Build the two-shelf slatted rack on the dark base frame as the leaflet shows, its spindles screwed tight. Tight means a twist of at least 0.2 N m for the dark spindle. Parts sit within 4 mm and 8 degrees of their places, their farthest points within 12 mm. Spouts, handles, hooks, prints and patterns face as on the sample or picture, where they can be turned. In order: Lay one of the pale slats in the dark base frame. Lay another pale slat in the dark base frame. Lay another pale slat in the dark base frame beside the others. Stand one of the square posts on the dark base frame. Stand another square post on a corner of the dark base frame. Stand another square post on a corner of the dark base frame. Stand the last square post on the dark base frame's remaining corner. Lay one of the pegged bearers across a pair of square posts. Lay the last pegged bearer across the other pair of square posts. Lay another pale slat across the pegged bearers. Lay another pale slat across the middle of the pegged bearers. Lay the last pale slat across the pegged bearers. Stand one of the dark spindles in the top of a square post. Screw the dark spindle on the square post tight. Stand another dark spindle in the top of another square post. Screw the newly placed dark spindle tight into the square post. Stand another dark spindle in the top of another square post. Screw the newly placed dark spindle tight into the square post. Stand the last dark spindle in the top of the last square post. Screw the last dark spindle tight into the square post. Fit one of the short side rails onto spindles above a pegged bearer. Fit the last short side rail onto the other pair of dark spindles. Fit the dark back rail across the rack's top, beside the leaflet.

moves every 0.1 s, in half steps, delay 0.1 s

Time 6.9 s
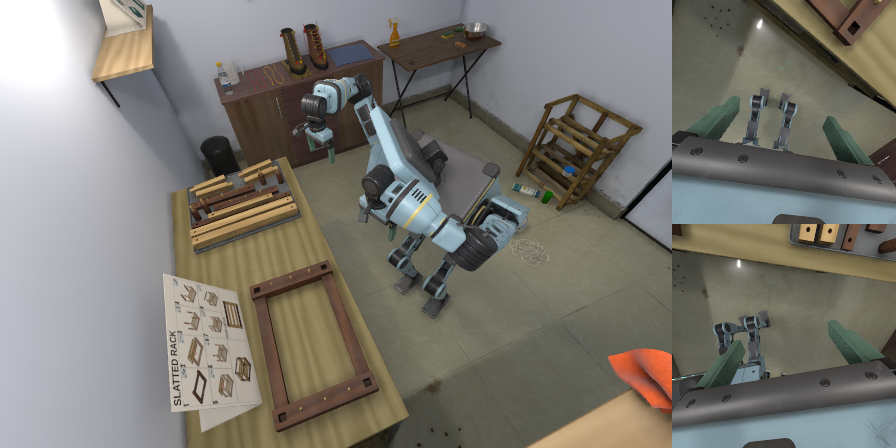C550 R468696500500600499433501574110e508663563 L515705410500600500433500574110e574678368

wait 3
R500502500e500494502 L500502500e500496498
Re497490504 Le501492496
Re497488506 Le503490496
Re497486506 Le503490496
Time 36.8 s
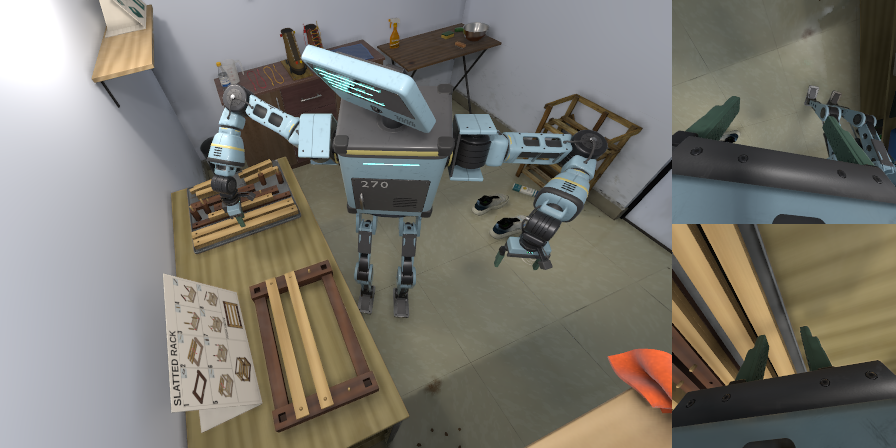C550 R375748467500600499529500404043e402638514 L630740389500600500401500516110e677669448

R495544519502494500500
R499528504
hold
hold
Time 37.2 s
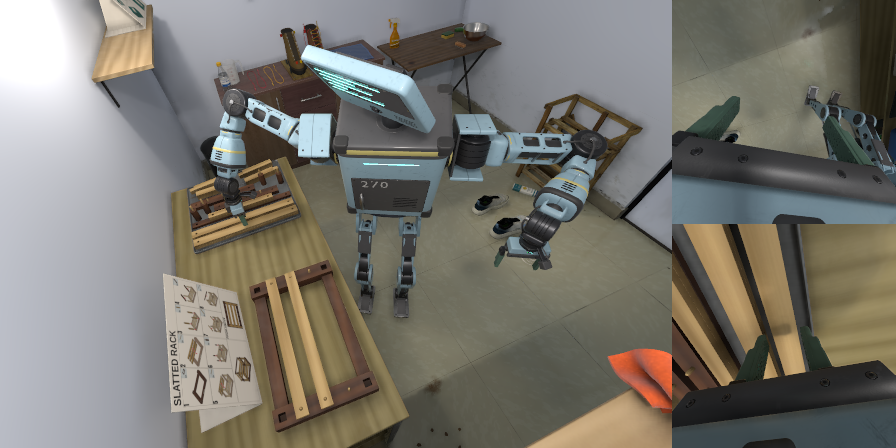C550 R373756474500600500536500407043e400641513 L630740389500600500401500516110e677669448

hold
R500512500
R500526500
R500534500
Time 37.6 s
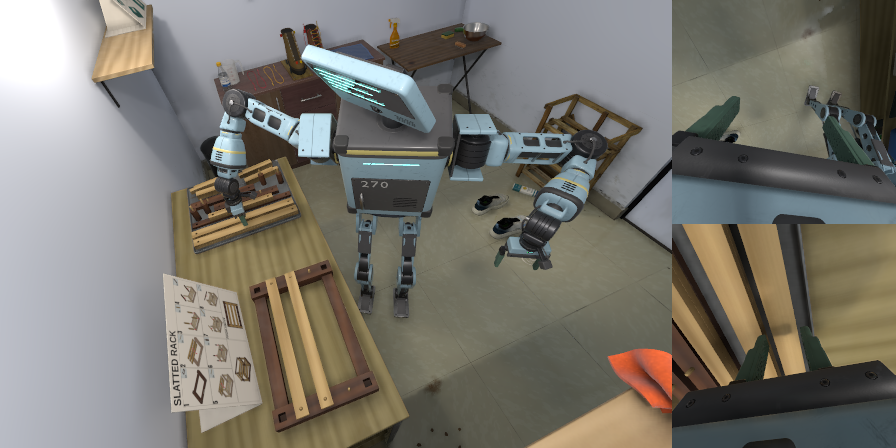C550 R373757474500600500536500407043e400641513 L630740389500600500401500516110e677669448

R500534500
R500526500
R500518500
hold
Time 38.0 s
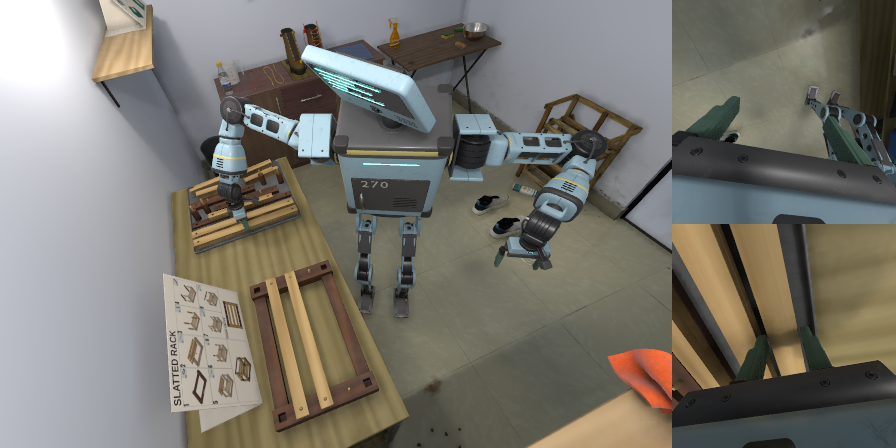C550 R373764474500600500536500407043e397645509 L630740389500600500401500516110e677669448

R500502500
hold
R500500500500500500460
R500500500500500500460
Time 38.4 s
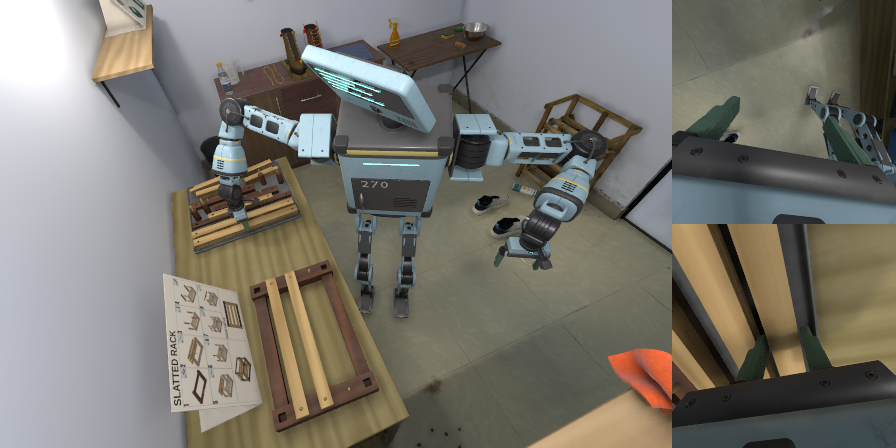C550 R373765474500600500536500407043e397646509 L630740389500600500401500516110e677669448

R500500500500500500490
R500500500500500500490
R500500500500500500490
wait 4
R503474494500502500500
R507448481500506500500
